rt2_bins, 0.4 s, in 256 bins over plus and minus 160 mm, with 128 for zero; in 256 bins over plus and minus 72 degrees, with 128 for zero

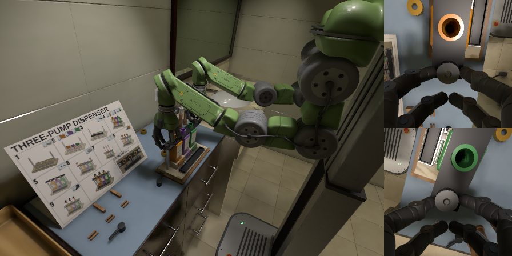R 517 -11 177, 0 0 -100, 93 37 1, 27, tips 17 -22 146, 18 21 146, -18 8 145, -18 -8 145. L 508 261 180, 0 1 -100, -100 -4 0, 27, tips 20 21 145, 18 -22 146, -18 -7 146, -18 9 145. Base. Camera 150 773 650, 37 -77 -52, -87 -48 8

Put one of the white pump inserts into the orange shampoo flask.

0 128 128 130 128 128 128 182 129 127 129 128 128 128 128 137 129 128 120 129 128 129 130 128 128 128 179 128 129 129 128 128 129 128 118 128 128 136 129 128 128 128
